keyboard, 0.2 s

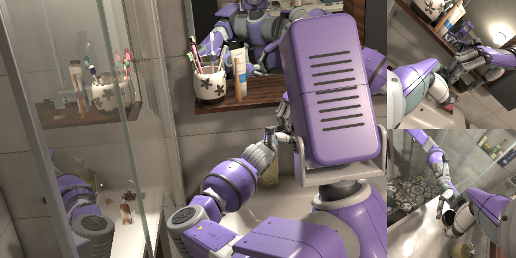R 239 593 1218, -1 100 0, -96 -1 -28, 55, tips 15 12 124, 21 82 125, 4 82 126, -12 82 122. L 232 622 1218, 92 17 36, 36 0 -93, 35, tips 15 -21 124, 22 -71 126, 4 -72 125, -12 -65 122. Camera 938, -5 42 90, 99 12 0

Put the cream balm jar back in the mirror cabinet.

R> f1 x9 middle 0 -1 0 ring 0 -1 0 L> x15
